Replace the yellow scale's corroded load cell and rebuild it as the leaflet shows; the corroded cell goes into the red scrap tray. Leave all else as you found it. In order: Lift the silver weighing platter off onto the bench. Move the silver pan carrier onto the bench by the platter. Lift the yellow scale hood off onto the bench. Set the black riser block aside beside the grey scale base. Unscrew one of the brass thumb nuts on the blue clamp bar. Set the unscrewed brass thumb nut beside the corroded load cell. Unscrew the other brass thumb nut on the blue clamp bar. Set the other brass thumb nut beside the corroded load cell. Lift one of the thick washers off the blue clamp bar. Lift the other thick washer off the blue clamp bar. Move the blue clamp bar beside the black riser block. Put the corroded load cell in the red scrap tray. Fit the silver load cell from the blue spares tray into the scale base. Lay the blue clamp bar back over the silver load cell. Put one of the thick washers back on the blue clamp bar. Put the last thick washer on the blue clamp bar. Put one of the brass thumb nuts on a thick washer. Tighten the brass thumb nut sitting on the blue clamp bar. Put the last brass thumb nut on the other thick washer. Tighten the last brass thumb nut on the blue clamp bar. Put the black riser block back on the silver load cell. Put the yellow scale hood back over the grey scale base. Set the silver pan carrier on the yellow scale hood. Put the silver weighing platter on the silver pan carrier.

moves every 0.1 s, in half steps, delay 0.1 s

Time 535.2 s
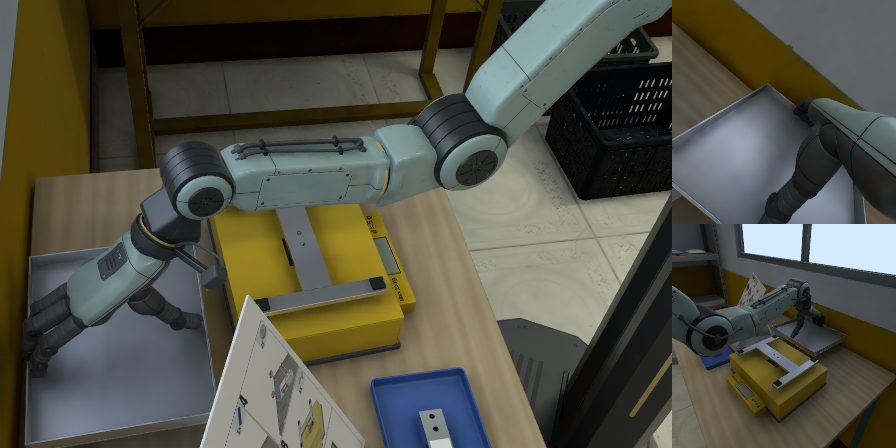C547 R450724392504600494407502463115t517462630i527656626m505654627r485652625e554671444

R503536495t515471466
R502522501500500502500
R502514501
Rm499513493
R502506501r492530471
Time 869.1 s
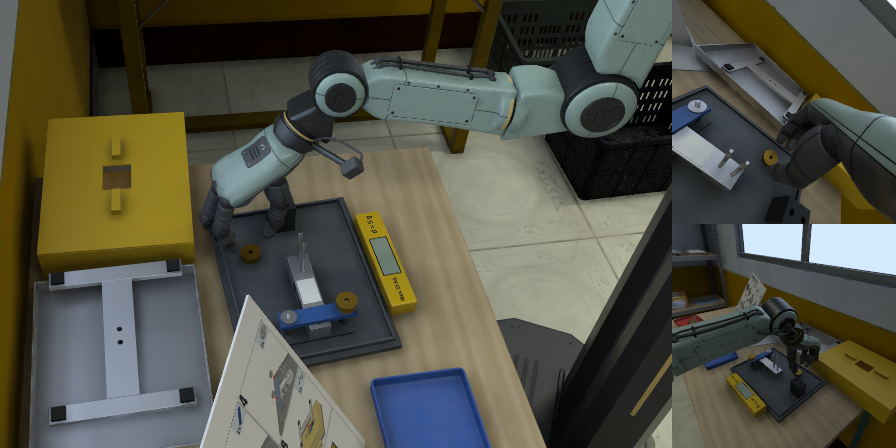C547 R487720445500600500407500464035t519529649i530583650m508583650r487549580e600664467

R501500494
hold
hold
hold
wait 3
R502518500
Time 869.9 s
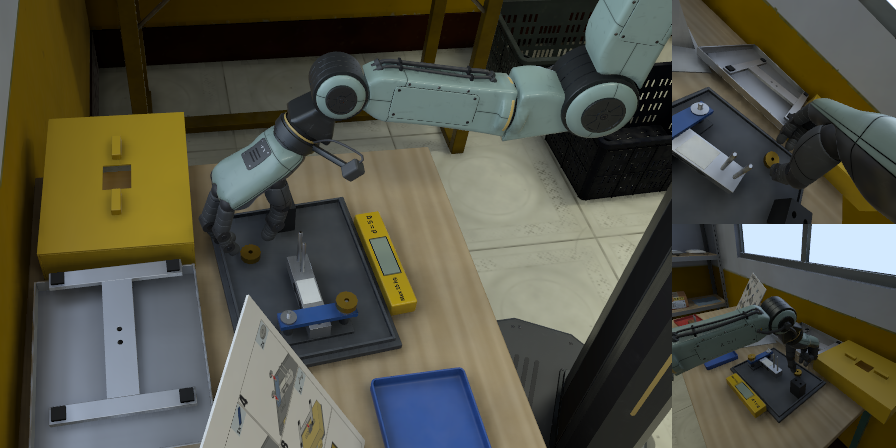C547 R487720444500600500407500464035t519529649i530583650m508583650r487549580e600664466

R503536497t500502500i500499500m500498500
R503536497t500506500i500496500m500495500
R502524500i500492500
R500512502t500505500i500496500m500495500
Rt500499500i500496500m500495500
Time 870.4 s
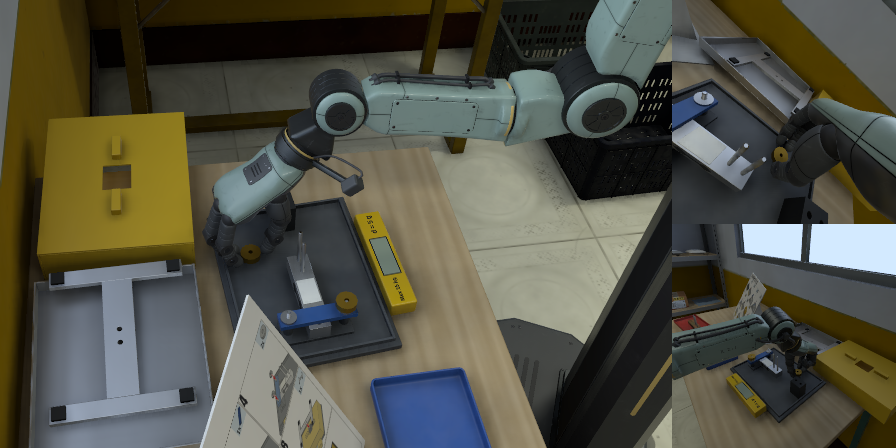C547 R488727444500600500407500464025t519534649i530578650m508578650r487549580e600664466

Rt501503499i500499499m500499499
Rt501510497i500496499m500497498r500500497
Rt502517495i499494498m500495497r500500496
R500500500t501517495i499492498m500494497
Rt501515496i499491498m500493498r500500497
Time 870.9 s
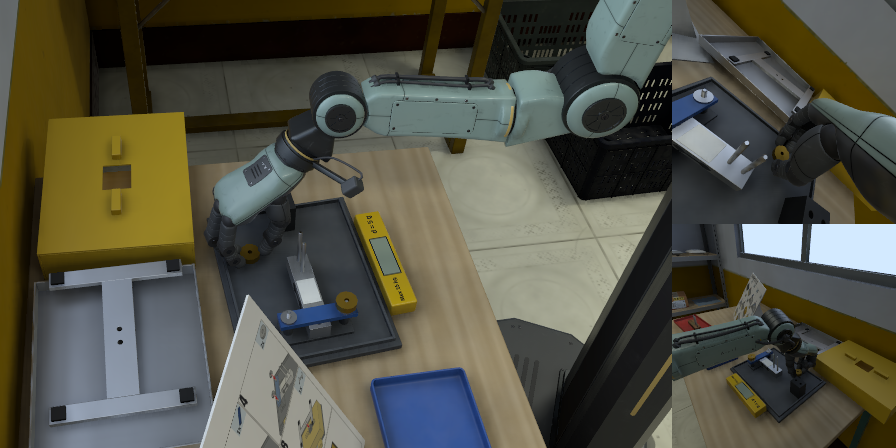C547 R488728444500600500407500464021t520537648i531577650m508576649r487549576e600664466

R500496500r500500497
R500478500r500500497
R501458498500498500500r500501497
R504444491500490500500r500501497
R506436484500482498500
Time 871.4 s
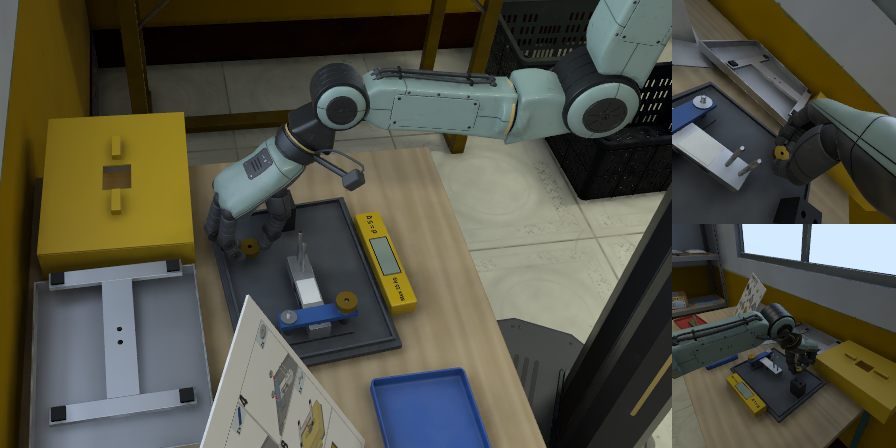C547 R488721443499600500407500462020t520537648i531577650m508576649r487549572e600664467

R510444475500474498500r500501497
R513458468500468500500
R514470464500464500500
R516476463500464498500r500501498
R516482465500464498500
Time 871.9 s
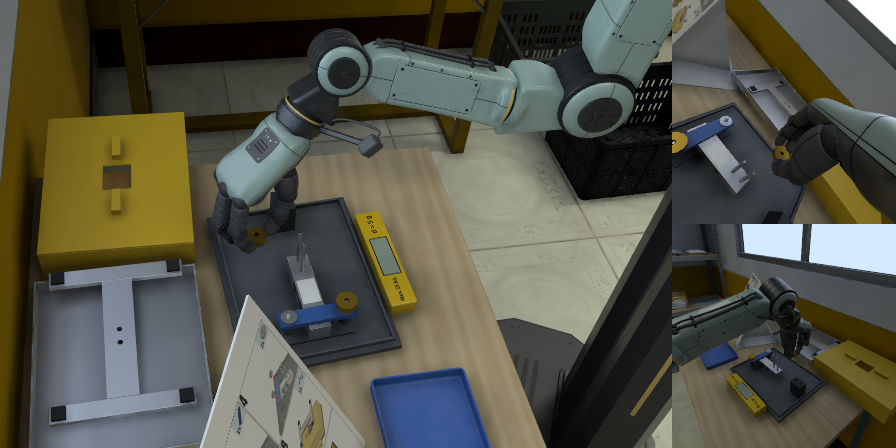C547 R491709435499600501422500438020t520537648i531577650m508576649r487551568e597663466

R514486466498464499500
R514490466498464499500
R516492465500464498500
R516494463500464498500
R514496464500464498500
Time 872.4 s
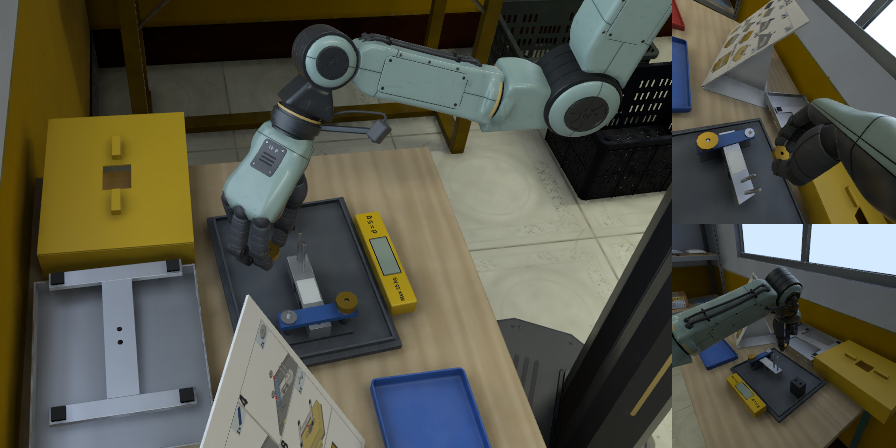C547 R496706426500600500448500415020t520537648i531577650m508576649r487551567e591662465

R516500465500466498500
R516502465500466500500
R516504465498464500500
R515506468498464499500
R513512470500468498500
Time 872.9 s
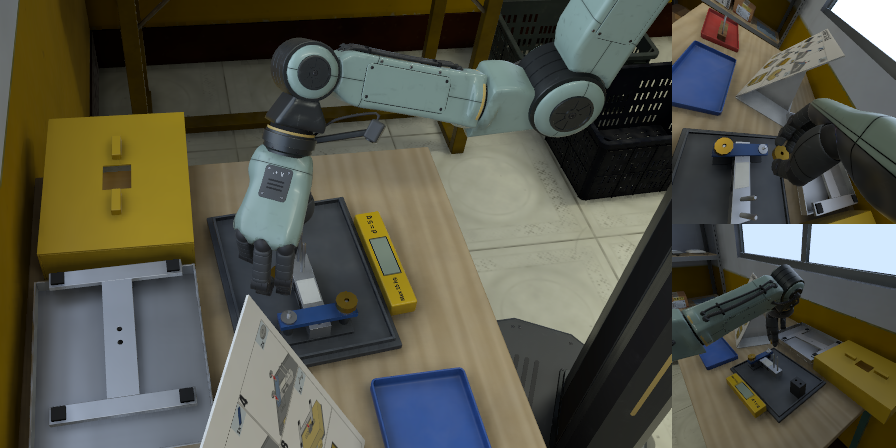C547 R500706416500600500480500402020t520537648i531577650m508576649r487551567e584661462

R512520472500472500500
R508526482500484500500
R503528495500494500500
R500518500
R500508500
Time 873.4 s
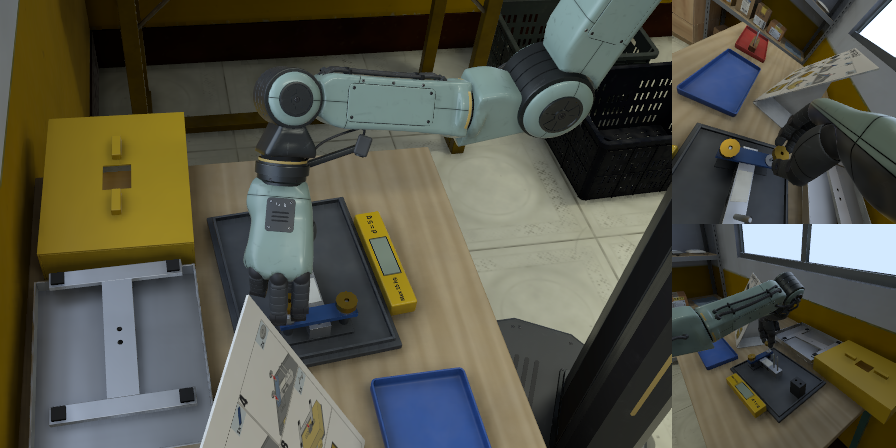C547 R502713411500600501497501400020t520537648i531577650m508576649r487551567e582660461

hold
hold
hold
R500500502
R503502503498500499500
R503508503
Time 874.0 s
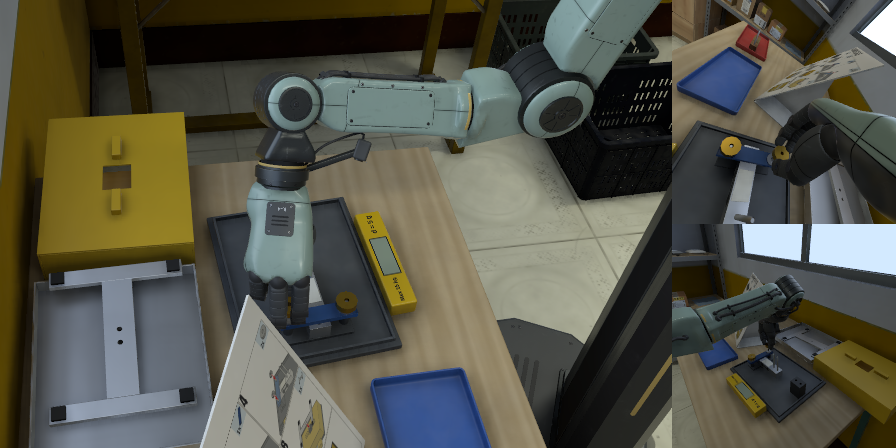C547 R502713411500600500497500400020t520537648i531577650m508576649r487551567e582660461

R500514502500500500500
R500514500
R500512500
R500508500
hold
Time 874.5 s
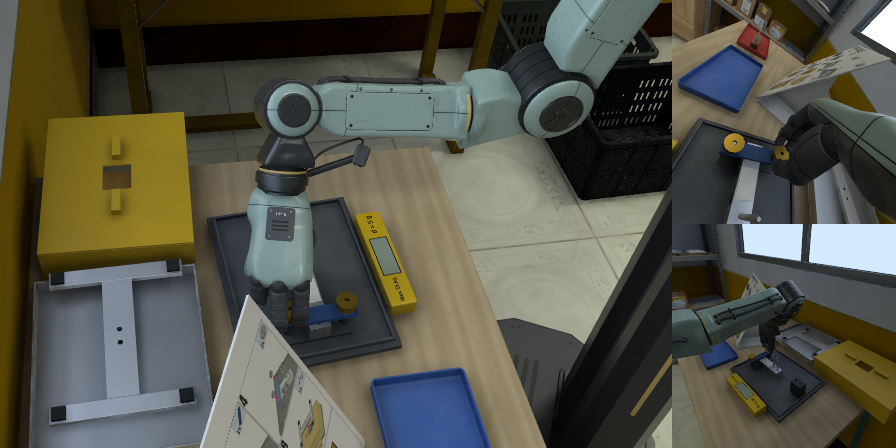C547 R503717411500600500497500400020t519537648i531576650m508576649r487551567e582660461

hold
hold
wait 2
R501500498500512500500
R501500498500526500500
R501500498500546500500
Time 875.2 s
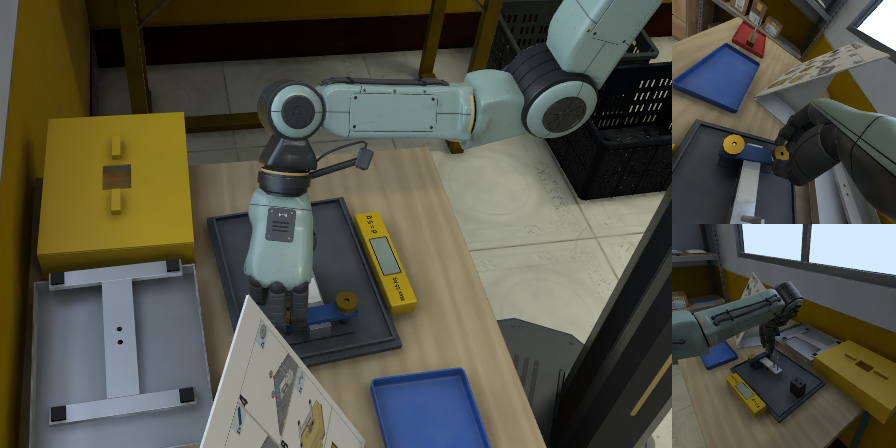C547 R503717411500600499487499401020t519536648i531576650m508576649r487551567e585661462

R501500498502562500500
R502500500500568500500
R502500500500564502500
R502500500500558502500
R500500500500554502500
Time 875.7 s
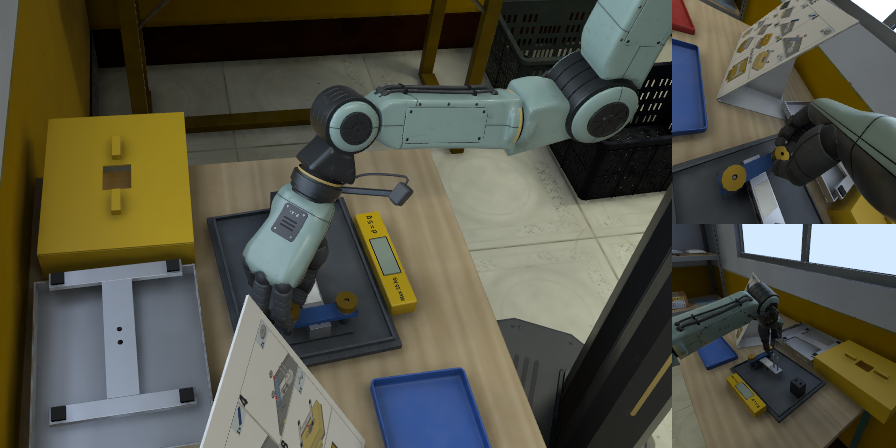C547 R503717411501600500434500425020t518536648i531576650m508576649r487551567e600664464

R500500500500554502500t504515496i498492497
R502500500500554500500
R502500500500552500500
R502500500502552500500
R502500500502552500500
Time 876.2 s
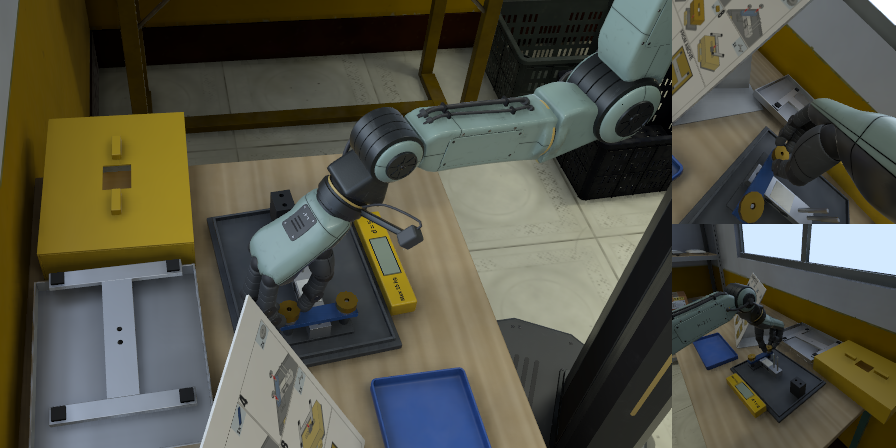C547 R503717411501600499406500467020t519537648i531577649m508576649r487551567e606664465

R501500498500552502500
R501500498502554500500
R502500500502554500500
R502500500502558500500
R501500498502564500500
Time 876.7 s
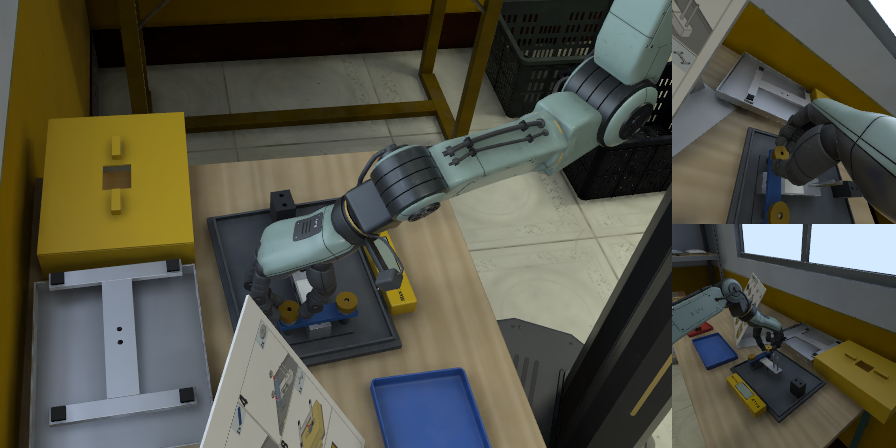C547 R503717411500600499402500519020t520537648i531577649m508576649r487551567e603664461

R501500498501566498500t502513497i499492498m500495498
R501500498500550498500t501506499i499496499m500498499
R500500500502528500500t500499500i499500500m500499500
R500500500501492498500i500501500m500501500
R502500500500454498500t501499500
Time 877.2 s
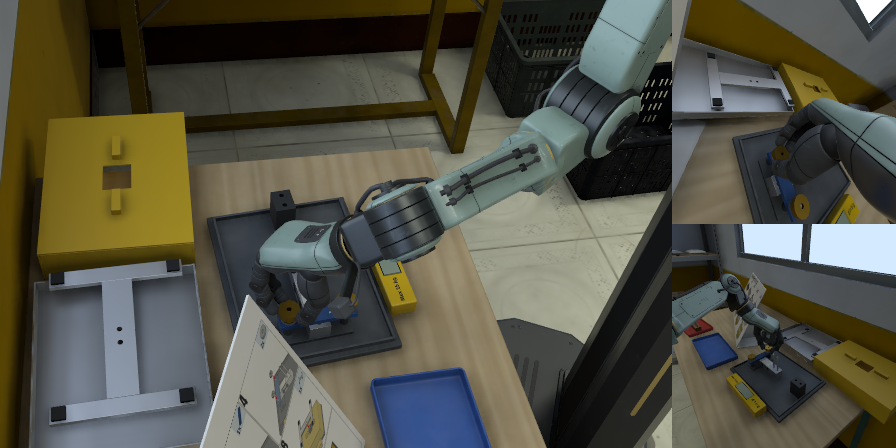C547 R503717411500600500413500550023t519535648i530578650m508577650r487551567e597663455

R502500501500434500500i500501500m500501500
R500500502500434500500t500498500i500502500m500502500
R500500500498442500500t500497500i500503500m500503500
R500500498498446500500
R500500500500446500500i500500499r500499501
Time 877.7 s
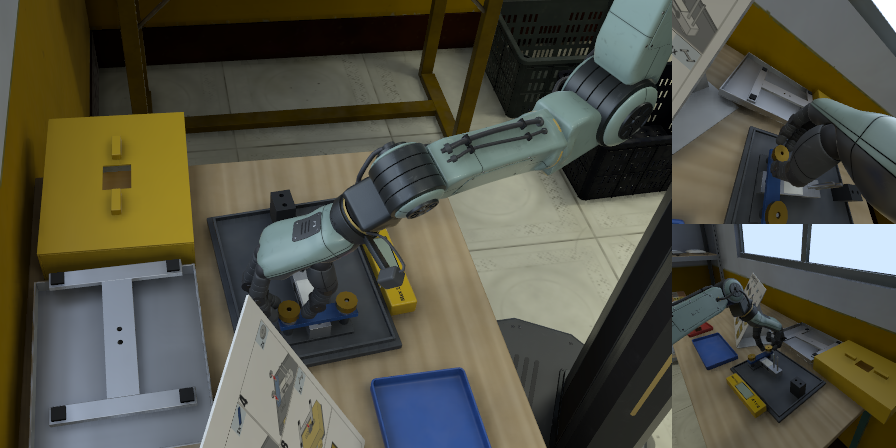C547 R503717411501600500400501494029t520533648i531582650m508580650r487551567e605664464

R499498502499446502500t500499500i500499500m500501500r500498506
R500500502498448500500t500499500
R500500502498450500500i500500501r500499507
R498500500498450500500t500499500i500501500r500499507
R498500500500448500500r500499506
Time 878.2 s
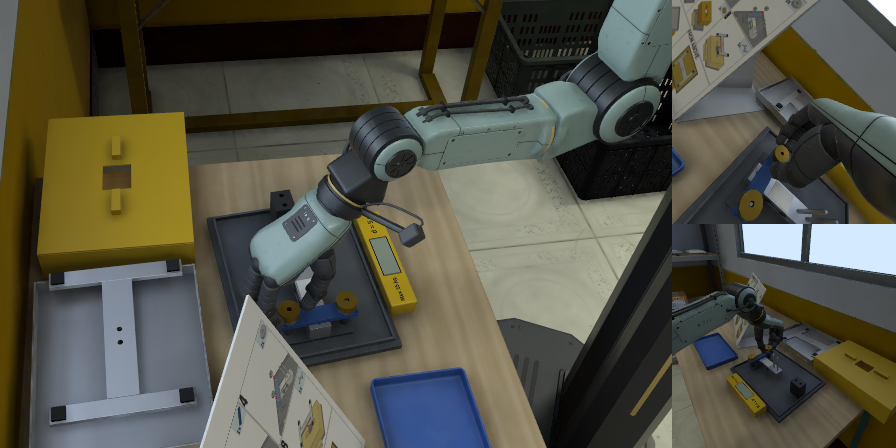C547 R503717411500600500416500446030t520531648i531581650m508581650r487549576e605664465

R498500500500446500500
R500500500500446500500
R500500500500444498500r500500501
R500500500500440498500
R498500500500434500500
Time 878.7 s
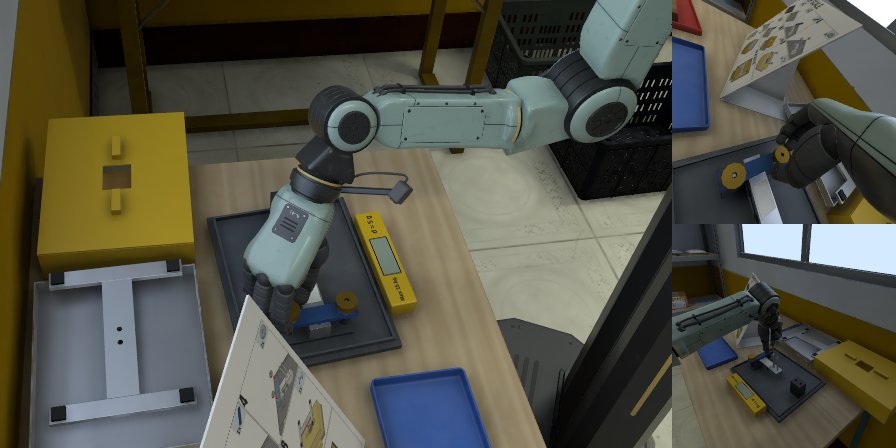C547 R503717411500600500456500410031t520531648i531582650m508581650r487548580e595663463

R498500500500430500500
R498500500501424498500
R498500500501418498500
R498500500501412498500
R500500500501410498500
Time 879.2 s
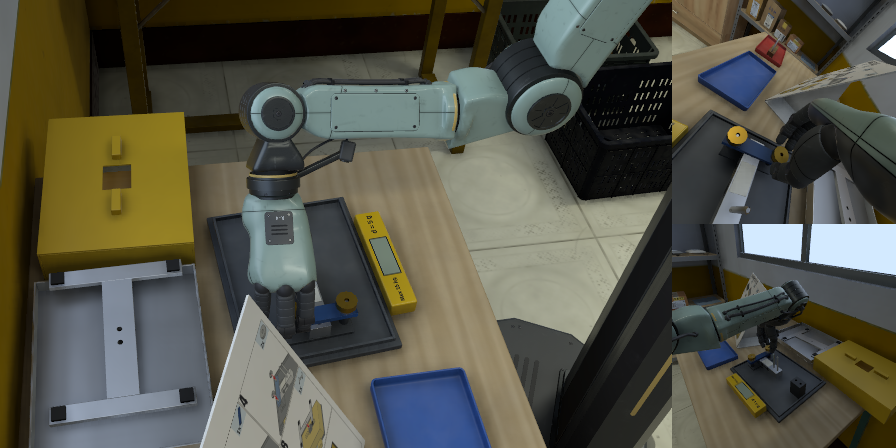C547 R502717411499600500531500405031t520531648i531582650m508581650r487548580e572656458

R500500500501412498500t500502500i500498500m500497500
R500500500502412500500t500504500i500496500m500495500
R500498498502418500500
R500498498501446498500t499500500i500496500m500495500
R502498500501482498500t500498500i500496500
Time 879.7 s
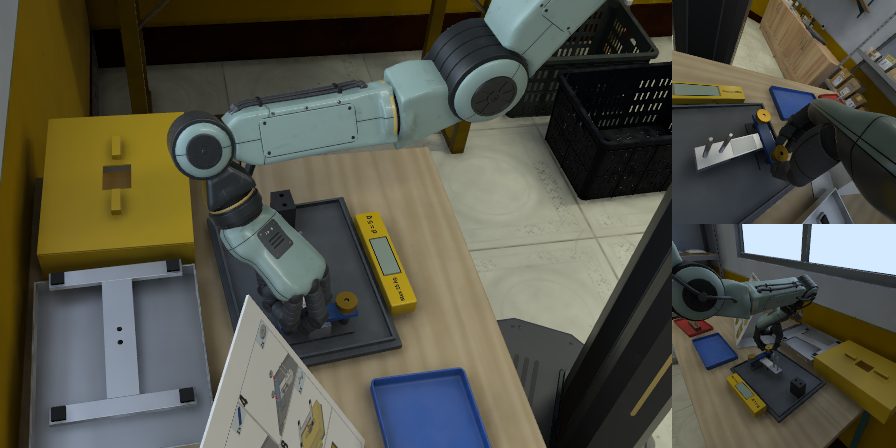C547 R502717410500600499587499450024t520534649i531578650m508576650r487548580e553645449

R502500501504532499500i500496500
R501500504502574500500t501507499i499498499m500498499r500500499
R501500504500590500500t501514497i499496498m500496498r500500496
R500500502500592500500t501519495i499494497m499493496
R502500501500590500500t502517495m499492496r500500496
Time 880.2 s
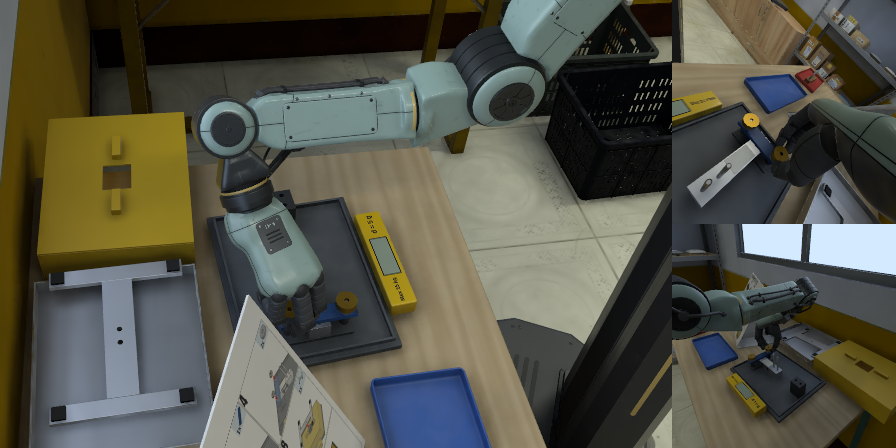C547 R502717411501600500542500409021t519535648i530576649m508575650r487548577e567654457

R502498501500588500500i499493498m499491496r500500497
R504498499500586500500r500500497
R504498499500580502500r500500497
R504498499500574502500r500501497
R504498499500570502500
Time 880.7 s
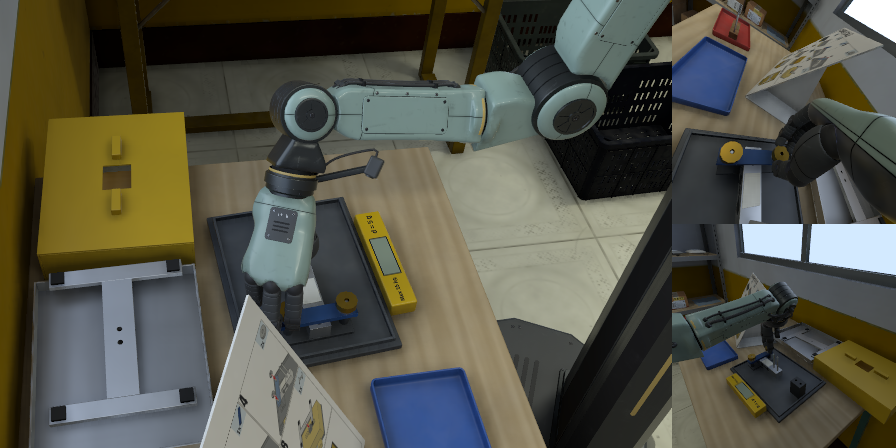C547 R503717411501600500466501406021t519535648i530575649m508575649r487549572e591662462

R502498500500564502500r500501497
R504498499499560502500
R504498499499558502500
R502498500500554500500t503516496r500501498
R503498497500552500500
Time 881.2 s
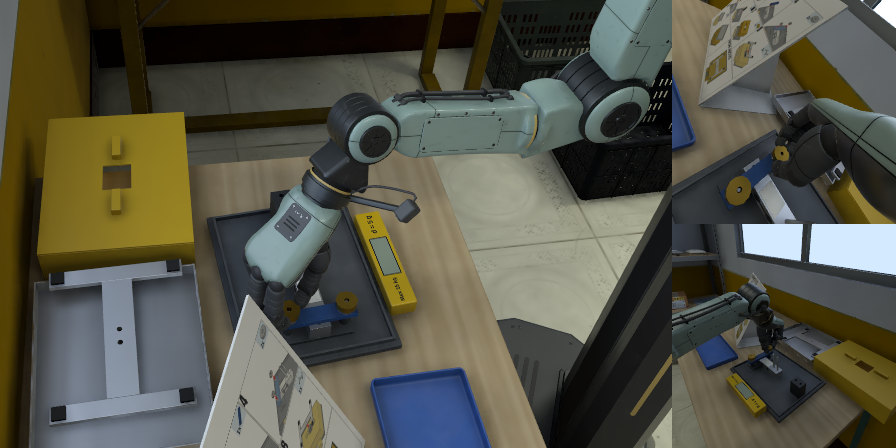C547 R503717411501600499421500439021t519535648i530576649m508575649r487550569e603664465

R503498497500554502500
R503498497502552501500m500490497r499501500
R501498498502552500500
R501498498500554500500
R503498497500554502500
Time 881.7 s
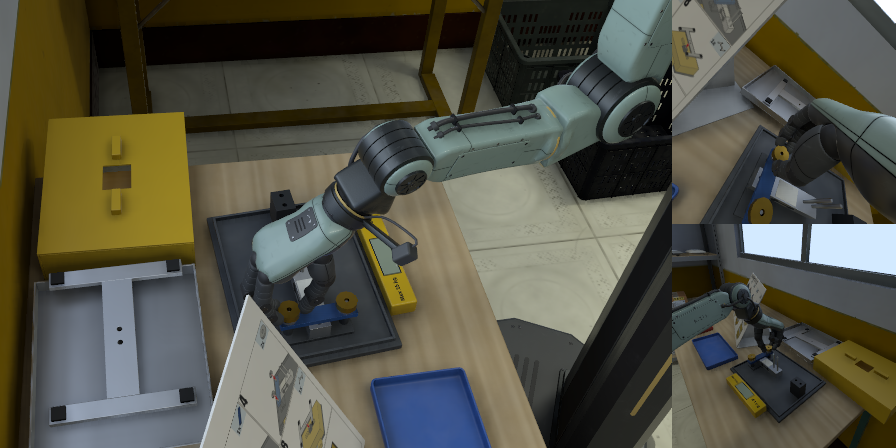C547 R503717411501600499401501486021t519535648i530576649m508575650r486551568e606664464

R503498497500554502500
R501498498500556500500
R501498498501562498500
R501498496502566500500
R501498496502556500500t501508498i499496499m500495498
